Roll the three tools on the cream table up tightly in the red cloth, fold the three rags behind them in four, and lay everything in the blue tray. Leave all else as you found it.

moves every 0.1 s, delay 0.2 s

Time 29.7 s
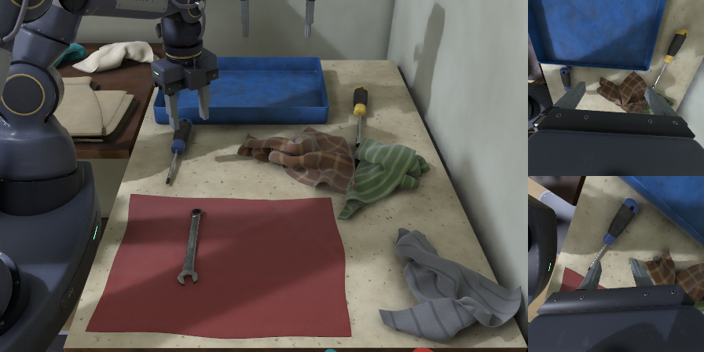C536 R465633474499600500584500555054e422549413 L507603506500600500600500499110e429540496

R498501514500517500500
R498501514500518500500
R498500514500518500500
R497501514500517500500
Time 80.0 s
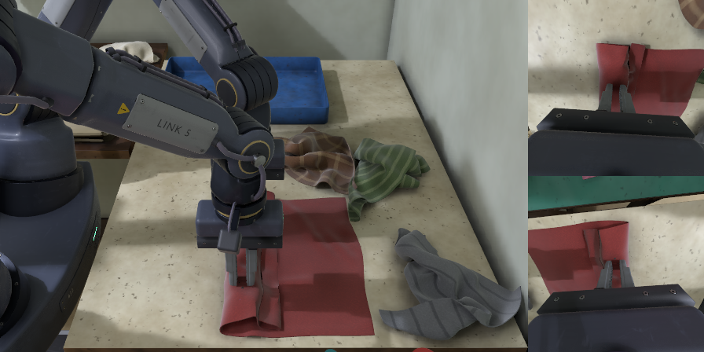C536 R493646383500600500400500500013e441540348 L495646420500600500600500500013e449544467

R505501500 L505501500
R505501500 L505501500
R505501500 L505501500
R505501500 L504501500
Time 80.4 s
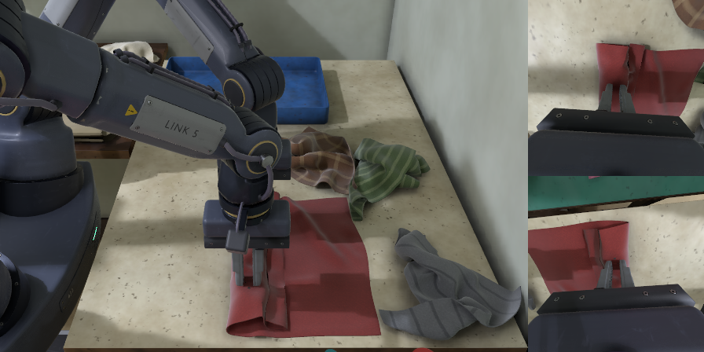C536 R496646383500600500400500500013e442541348 L498646420500600500600500500013e450545466

hold
hold
hold
hold
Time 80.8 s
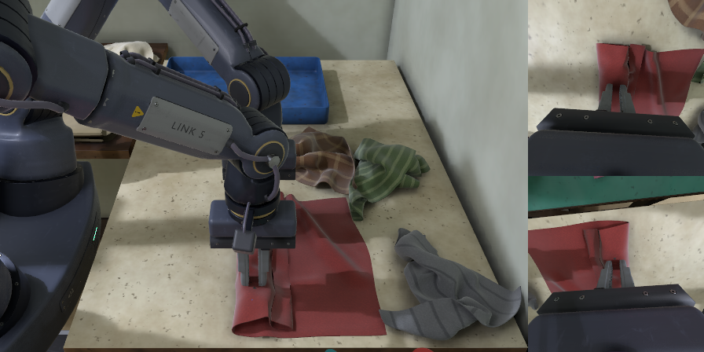C536 R497646383500600500400500500013e443542348 L499646420500600500600500500013e450546466

R501498502 L500498499
R502494505 L500494498
R503491506 L500491497
R502490506500501500500 L499489497500501500500
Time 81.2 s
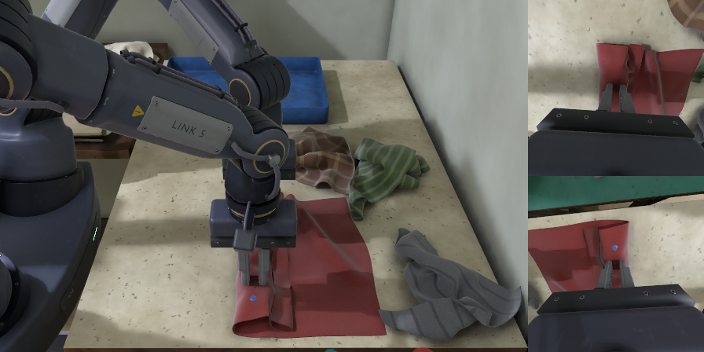C536 R498645383500600500400500500013e443542349 L499645420500600500600500500013e450545466

R501494504
L499497499
hold
hold
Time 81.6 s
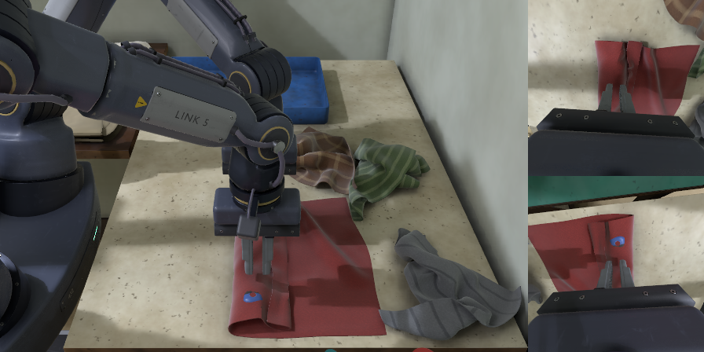C536 R498642385500600500400500501013e443542349 L499642419500600500600500499013e449545466

R499499500500500500540 L499499500500500500540
R499499500500500500540 L499500500500500500540
R500499500500500500540 L500500500500500500540
R500499500500500500540 L500500501500500500540
R499500500500500500540 L500499501500500500540
